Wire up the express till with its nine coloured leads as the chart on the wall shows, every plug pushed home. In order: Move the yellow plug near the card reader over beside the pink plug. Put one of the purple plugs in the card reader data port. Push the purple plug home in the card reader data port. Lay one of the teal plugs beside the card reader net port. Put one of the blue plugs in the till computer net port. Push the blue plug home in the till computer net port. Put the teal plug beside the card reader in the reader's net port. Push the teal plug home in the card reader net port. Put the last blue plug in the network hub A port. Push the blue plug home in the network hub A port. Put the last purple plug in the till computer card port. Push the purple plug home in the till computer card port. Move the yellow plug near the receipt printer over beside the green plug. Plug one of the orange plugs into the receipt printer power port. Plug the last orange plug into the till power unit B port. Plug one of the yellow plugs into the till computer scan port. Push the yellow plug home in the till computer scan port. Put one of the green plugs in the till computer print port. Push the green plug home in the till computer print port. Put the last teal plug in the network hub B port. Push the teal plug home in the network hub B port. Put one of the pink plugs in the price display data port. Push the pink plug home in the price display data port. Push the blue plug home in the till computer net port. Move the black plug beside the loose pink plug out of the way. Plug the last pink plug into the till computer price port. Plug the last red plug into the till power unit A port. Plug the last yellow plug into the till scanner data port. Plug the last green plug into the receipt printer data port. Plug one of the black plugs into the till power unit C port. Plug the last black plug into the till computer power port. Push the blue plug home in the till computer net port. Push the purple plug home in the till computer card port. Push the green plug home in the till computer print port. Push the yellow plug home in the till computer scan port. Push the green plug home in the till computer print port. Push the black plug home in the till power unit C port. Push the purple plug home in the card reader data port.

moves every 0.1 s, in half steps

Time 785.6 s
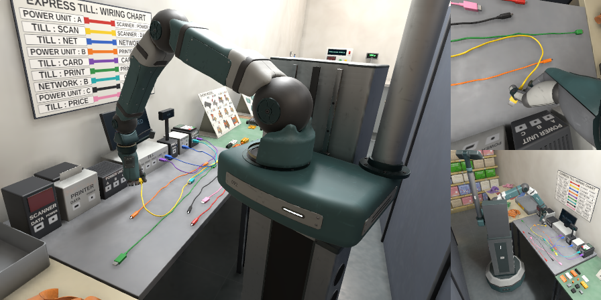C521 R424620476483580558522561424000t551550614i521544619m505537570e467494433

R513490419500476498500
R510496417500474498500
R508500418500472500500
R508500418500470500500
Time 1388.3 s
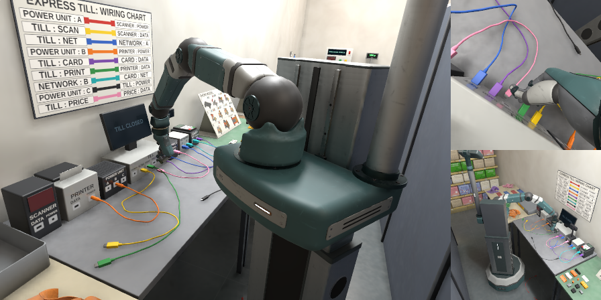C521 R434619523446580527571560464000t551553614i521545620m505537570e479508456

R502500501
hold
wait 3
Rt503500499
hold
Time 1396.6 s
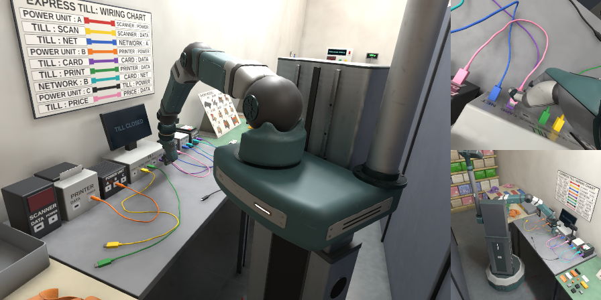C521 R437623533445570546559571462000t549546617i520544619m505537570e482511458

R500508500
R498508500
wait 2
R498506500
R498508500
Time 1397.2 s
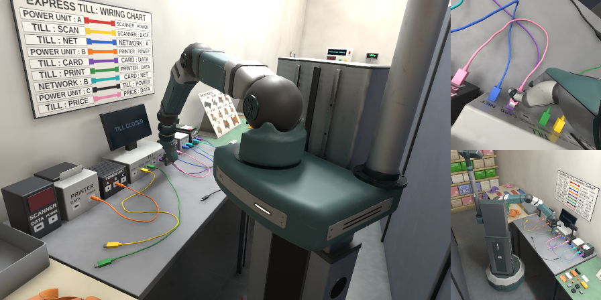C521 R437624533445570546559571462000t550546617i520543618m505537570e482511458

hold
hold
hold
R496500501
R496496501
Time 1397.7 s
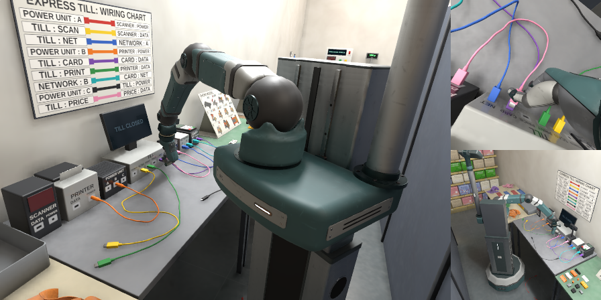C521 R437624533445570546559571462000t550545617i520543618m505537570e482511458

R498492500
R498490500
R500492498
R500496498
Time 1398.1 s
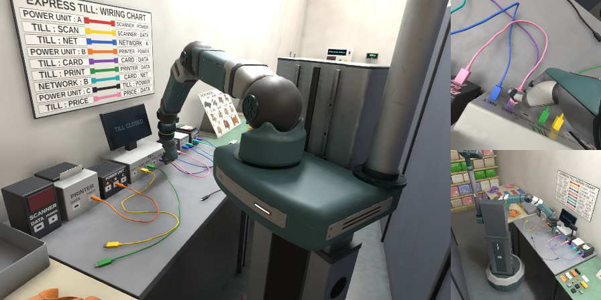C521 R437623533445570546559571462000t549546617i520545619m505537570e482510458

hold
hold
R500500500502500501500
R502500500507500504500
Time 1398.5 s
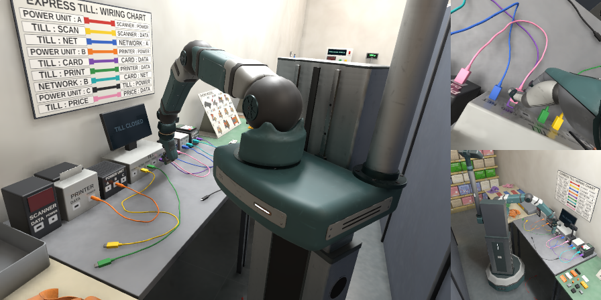C521 R437622533445570546559571462000t549546617i520545620m505537570e482510458

R502500500508502506500
R502500500507502504500
R502504500505500503500
R502508500
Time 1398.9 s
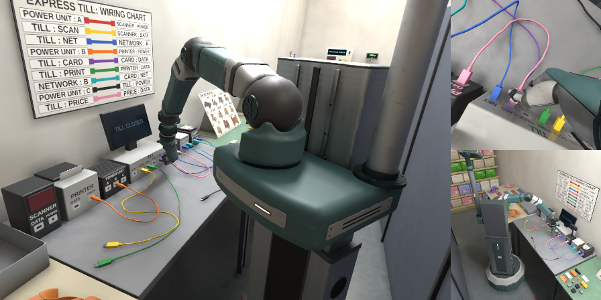C521 R437623533443565550556575466000t549546617i520546620m505537570e482508458

R500510500
R500510500
R500510500t497500501
R498512500
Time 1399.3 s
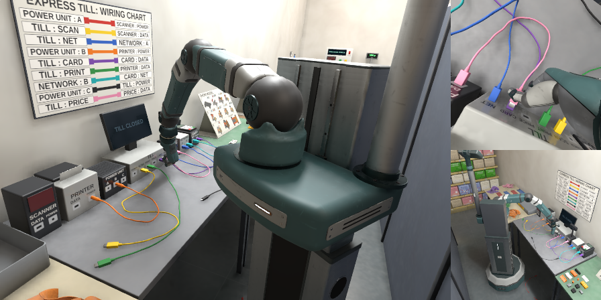C521 R438624533443565550556575466000t550545617i520542617m505537570e482509458

R498512500i500504502
hold
R496510501i500506503
Rt497501501
hold
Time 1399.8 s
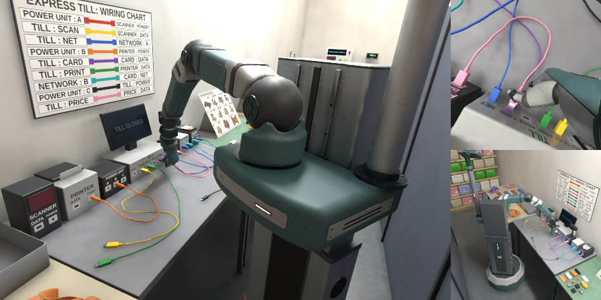C521 R438625533443565550556576466000t550543618i520540616m505537570e482510458

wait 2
R496502501
R496496501
R496490501
R498488499
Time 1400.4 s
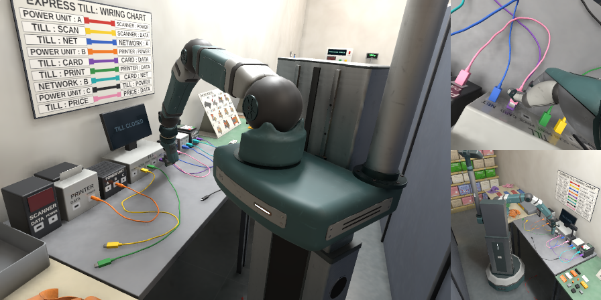C521 R437624533443565550556575466000t550545618i520544618m505537570e482509458

R498492499i500502501
Rt497501501i500498499
hold
Rt497501500
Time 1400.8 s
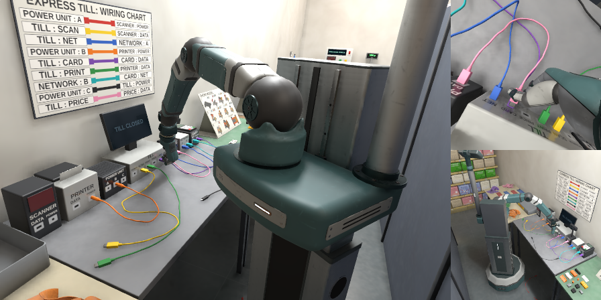C521 R437623533443565550556575466000t550545618i520545619m505537570e482508458

hold
Rt497501500
R500496498498500499500
R499492494495500497500
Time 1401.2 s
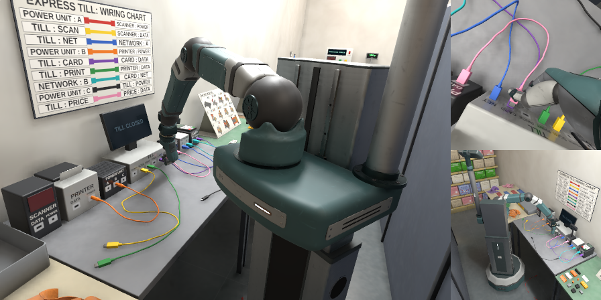C521 R437622533443566549557575465000t549546617i520545619m505537570e482508458

R493492487490498494500
R489496480488498493500
R488498478485498491500
R490498478485498489500
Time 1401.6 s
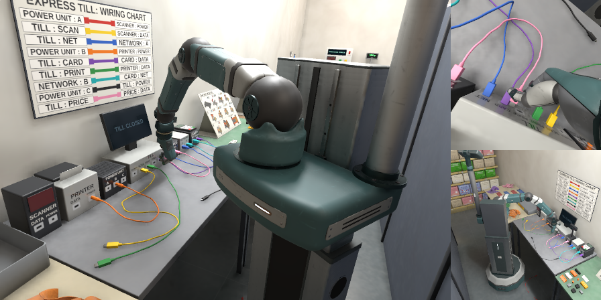C521 R435622529446573543561569460000t549546617i520545619m505537570e481508457

R489498480485498489500
R489498480485498491500
R489502482487498491500
R493508487490498494500
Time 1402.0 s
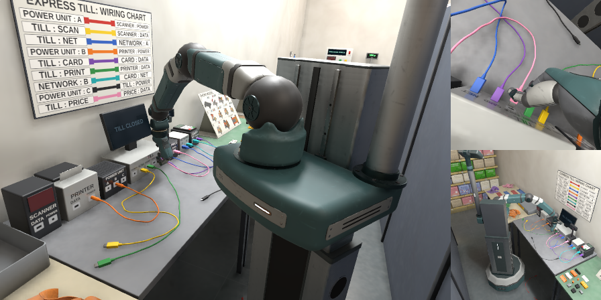C521 R433622525451580534566560454000t549546617i520545619m505537570e479512456

R495514495495498497500
R498518499
R498512500
hold
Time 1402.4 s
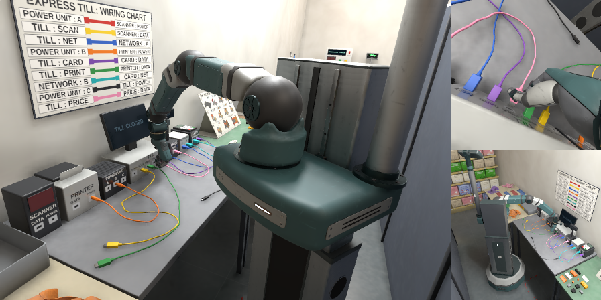C521 R432625524452582532567558453000t549546617i520545619m505537570e478516456

hold
hold
R498496500498498499500
R496496501495496495500
R494498501495496497500
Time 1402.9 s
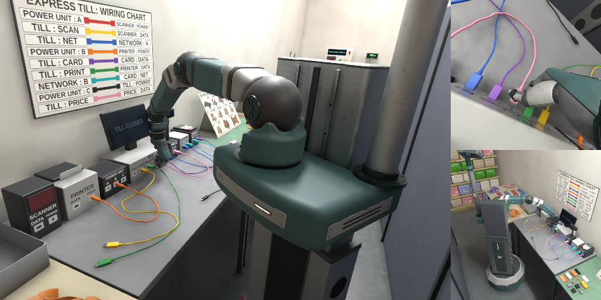C521 R432624524452582530568557453000t549546617i520545619m505537570e478518457

R495500503
R495498503
R496498501
hold
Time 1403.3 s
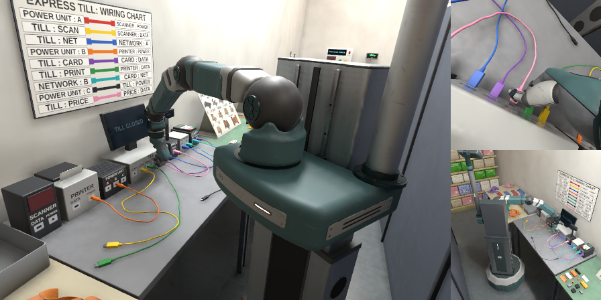C521 R431624524453583528569555453000t549546617i520545619m505537570e477520457

R498500500
hold
R498500500
hold
R498500500
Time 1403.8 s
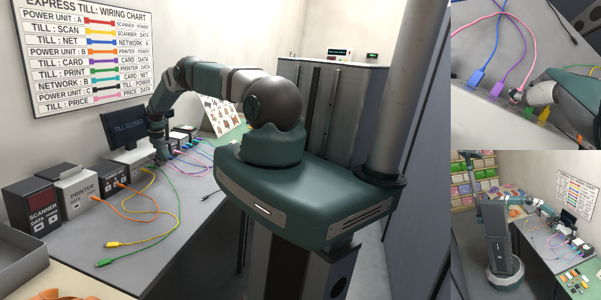C521 R431624525453583528569555453000t550546617i520545619m505537570e477520457

hold
R496500501
hold
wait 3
R498502500
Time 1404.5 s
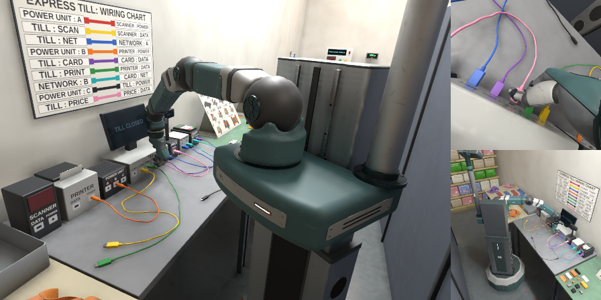C521 R431624525453583528569555453000t550547617i520545619m505537570e477521457

R496502501
R497502503
R497502503
R496502501
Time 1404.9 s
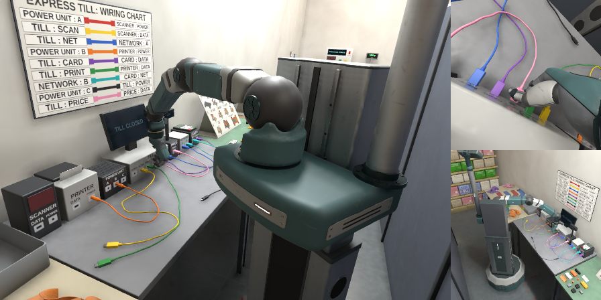C521 R430624525453583528569555453000t550547617i520545619m505537570e477522457

R496502501
R496502501
hold
hold
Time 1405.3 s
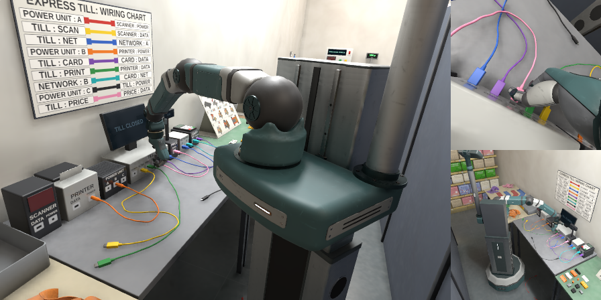C521 R430625525453583528569555453000t550547617i520545619m505537570e477522456

hold
Ri500499500
Ri500501500
Ri500501501
Ri500502501
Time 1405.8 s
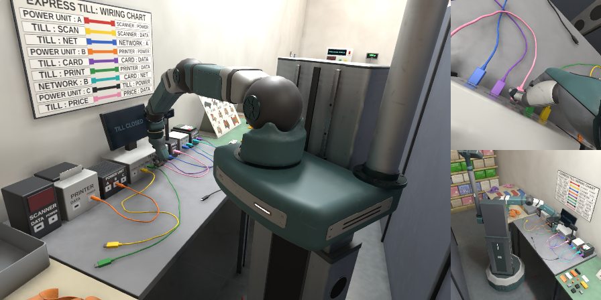C521 R430625525453583528569555453000t549547617i520547620m505537570e477522456

Rt497500501
Rt497501501
R498500500
Rt492501502
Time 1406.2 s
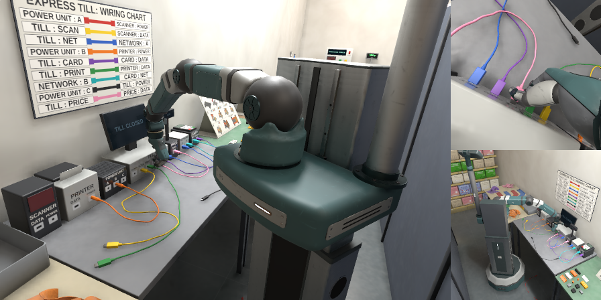C521 R430625525453583528569555453000t549548617i520548621m505537570e477522456

Rt492500502i500501500
hold
hold
hold
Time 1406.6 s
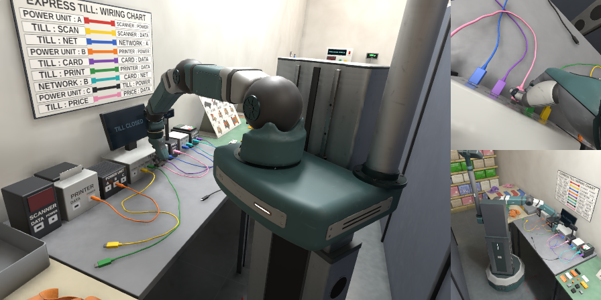C521 R430625525453583528569555453000t547549617i520550621m505537570e477522456

hold
Ri500499500
hold
hold
hold
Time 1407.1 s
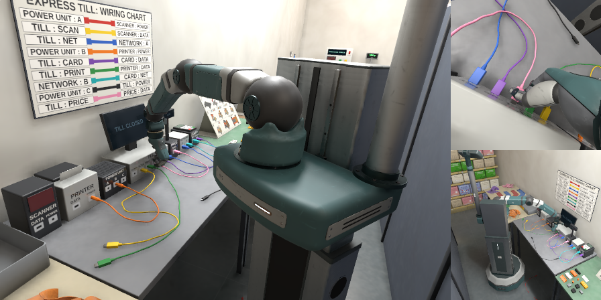C521 R430625525453583528569555453000t547549617i519550621m505537570e477522456

hold
R507498496
R513498495
R511498495
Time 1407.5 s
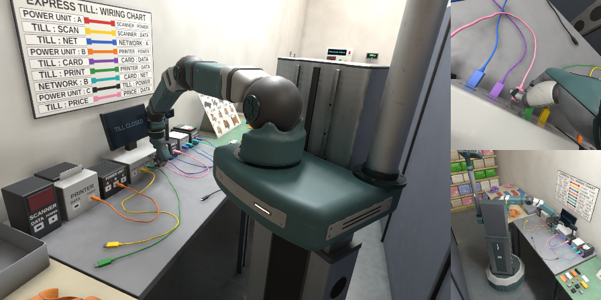C521 R431625524453583528569555453000t547547618i519550621m505537570e477520457

hold
hold
hold
R500500498
R497500497 B500500498
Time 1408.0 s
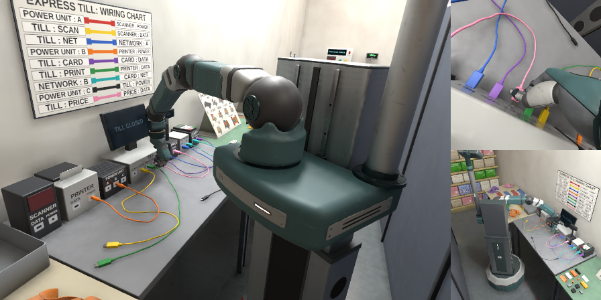C521 R432624524453583528569555453000t547547618i519550621m505537570e477519457

R495500495 B500500496
R495500495500498500500 B500500493
R494500493 B500500490
R490500492500498500500 B500500488
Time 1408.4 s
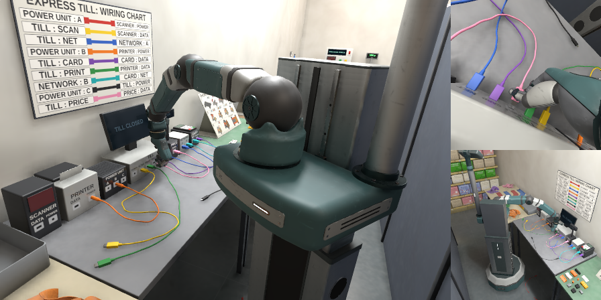C521 R433624525453583529569555453000t547547618i519550621m505537570e478519457

R484500487500496500500 B500500486
R482500484500496500500 B500500484
R479498481500494500500 B500500482
R474500478500494500500 B500500481
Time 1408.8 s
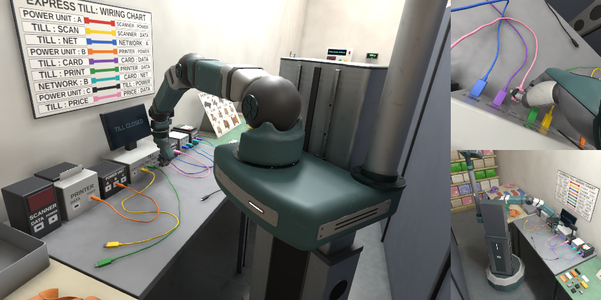C521 R435624527453583530568555452000t547547618i519550621m505537570e479518459

R469500475500494500500 B500500480
R467500473500492500500 B500500479
R466500471500492500500 B500500478
R464500470500492500500 B500500477
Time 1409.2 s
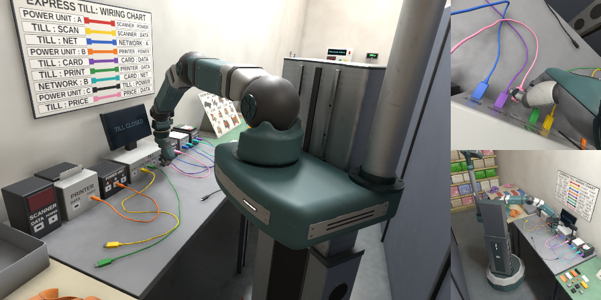C521 R436625527453583530568555451000t547547618i519550621m505537570e479517460

R461498468500492500500 B500500476
R459498469500490500500 B500500476
R461498468500490500500 B500500476
R461500467500490500500 B500500476
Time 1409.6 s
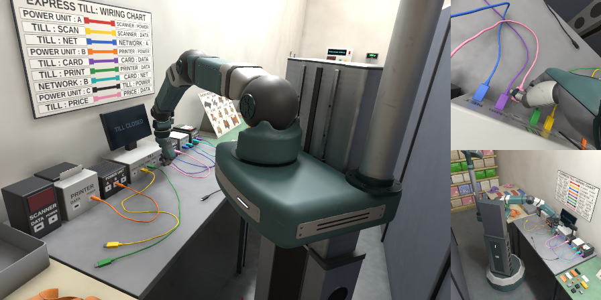C521 R436624528454583530567555451000t547548618i519550621m505537570e479516461

R459500467500490500500 B500500477
R459500467500492500500 B500500478
R459500467500492500500 B500500479
R461500468500490500500 B500500479
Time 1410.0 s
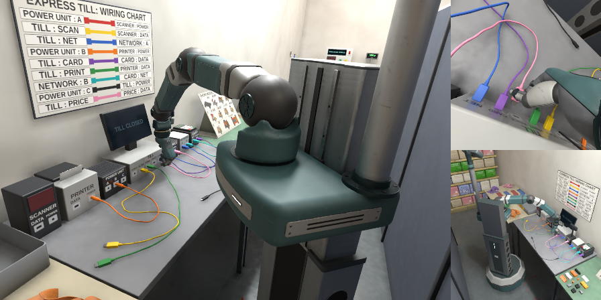C521 R436624528454583530567555451000t547547618i519550621m505537570e478515461

R462500470500490500500 B500500481
R464500472498492500500 B500500482
R466500471498492500500 B500500484
R469500475500494500500 B500500486
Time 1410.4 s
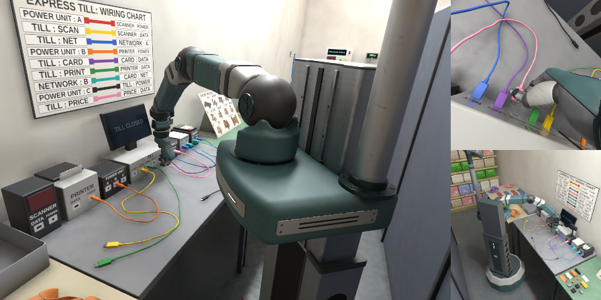C521 R436625527454584529568555451000t547547618i519550621m505537570e478514462

R471498476500494500500 B500500489
R476498479500494500500 B500500491
R479500483500494500500 B500500493
R484500487 B500500495
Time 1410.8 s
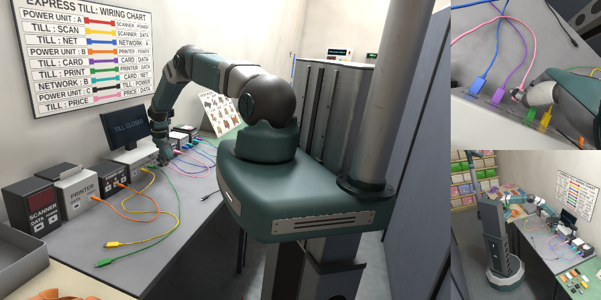C521 R434624526453583529569555452000t547547618i519550621m505537570e476513461

R487500489500498500500
R489500490500498500500
R489500490500498500500 B500500499
R492500494500498500500 B500500497
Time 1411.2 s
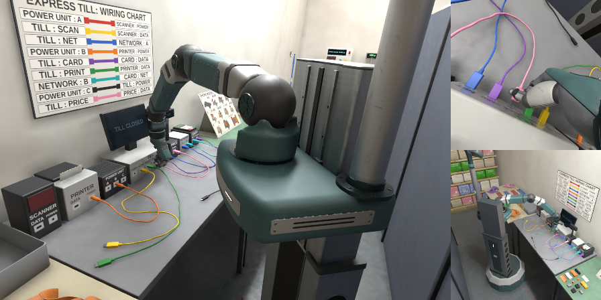C521 R432624524453583528569555453000t547547618i519550621m505537570e475513460

R495500495500498500500 B500500496
R495500495 B500500495
R492500494500498500500 B500500493
R492500494 B500500492
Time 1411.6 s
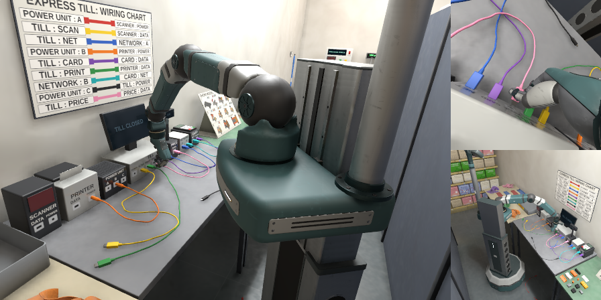C521 R432624524453583529569555453000t547547618i519550621m505537570e475513461

R492500492500498500500 B500500491
R487500489500496500500 B500500490
R484498487500496500500 B500500489
R482498486500496500500 B500500488
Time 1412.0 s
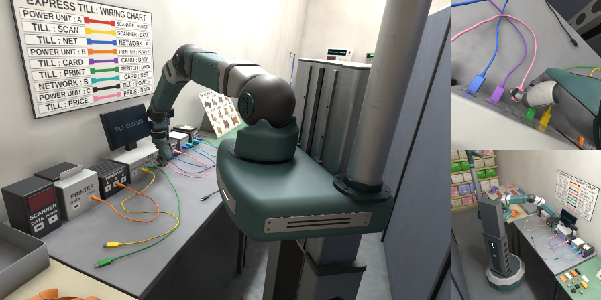C521 R433624525453584529569555452000t547547618i519550621m505537570e476512462

R480500484500496500500 B500500487
R479500483500496500500 B500500486
R479500481500494500500 B500500485
R477498481500494500500 B500500484
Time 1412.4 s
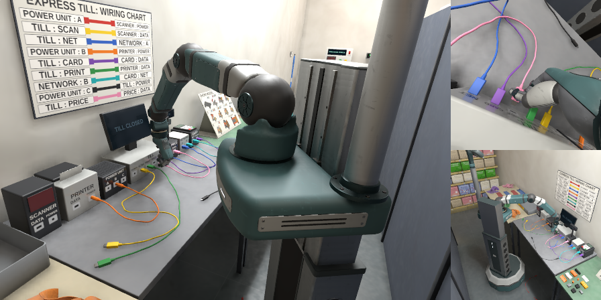C521 R434625526453584529568555452000t547547618i519550621m505537570e476512462

R474498480500494500500 B500500484
R472500478500494500500 B500500484
R471500476500494500500 B500500483
R471500476500494500500 B500500482
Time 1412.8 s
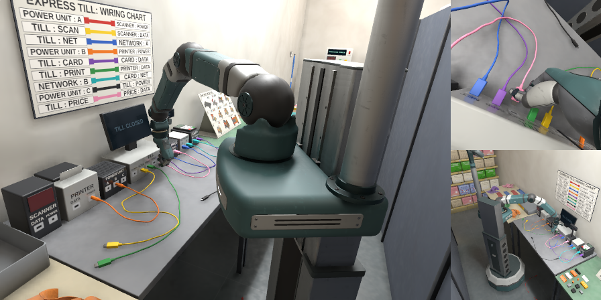C521 R434624526453583529568555452000t547547618i519550621m505537570e476511463

R471500476500494500500 B500500482
R471500474500492500500 B500500482
R468500473500492500500 B500500482
R467500473500492500500 B500500482
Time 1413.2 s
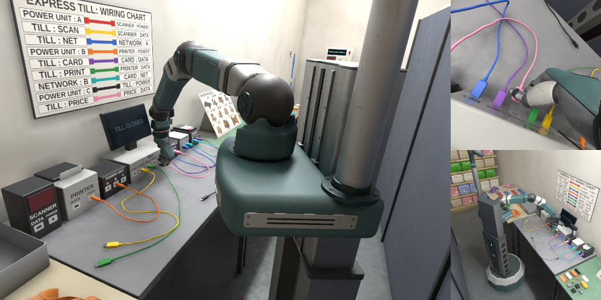C521 R435624527453583530568555451000t547547618i519550621m505537570e476510464

R469500475500492500500 B500500482
R469500475500492500500 B500500482
R469500475500494500500 B500500482
R468500473500494500500 B500500483
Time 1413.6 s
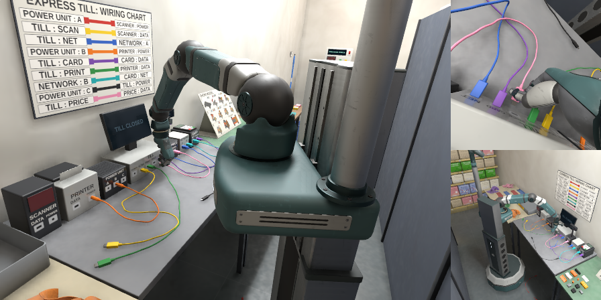C521 R435625527454583529568555451000t547547618i519550621m505537570e476510464

R469498475500494500500 B500500484
R469498475500492500500 B500500484
R471500476500492500500 B500500484
R472500478500494500500 B500500485
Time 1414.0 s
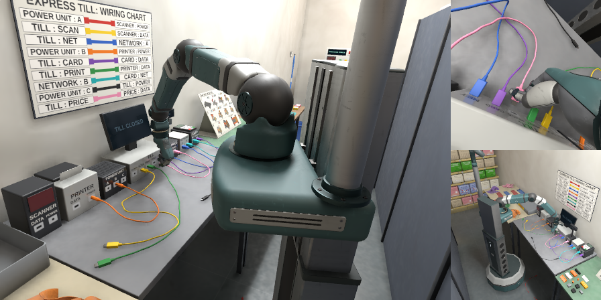C521 R435624526453583529568555452000t547547618i519550621m505537570e476509465

R472500478500494500500 B500500486
R474500478500494500500 B500500487
R476500479500494500500 B500500488
R477498481500494500500 B500500489
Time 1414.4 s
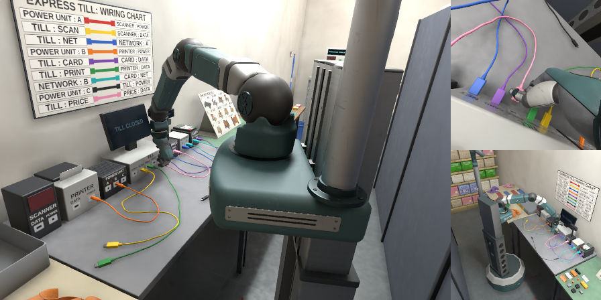C521 R434625526453583529568555452000t547547618i519550621m505537570e476509465

R479498483 B500500490
R480500484500496500500 B500500492
R482500486500496500500 B500500493
R484500487500496500500 B500500494
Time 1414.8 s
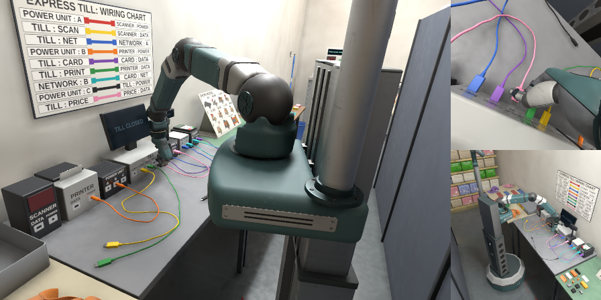C521 R433624525453583529569555452000t547547618i519550621m505537570e475508465

R487500489500496500500 B500500494
R489500490 B500500496
R492500492500498500500 B500500497
R492500494
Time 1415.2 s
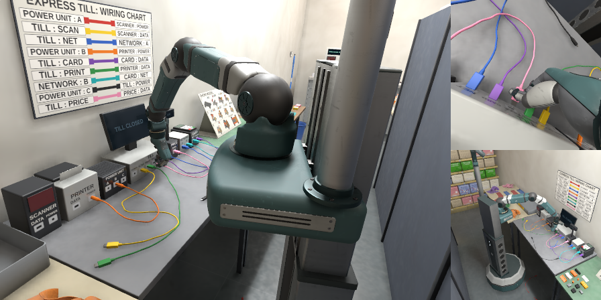C521 R432624525453583529569555453000t547547618i519550621m505537570e474508464

R495500495500498500500
R495500495
hold
hold
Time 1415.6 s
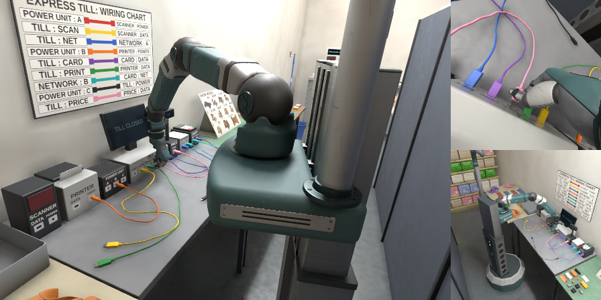C521 R431624524453583528569555453000t547547618i519550621m505537570e474508464

hold
Rt496500501
hold
hold
Rt496501501
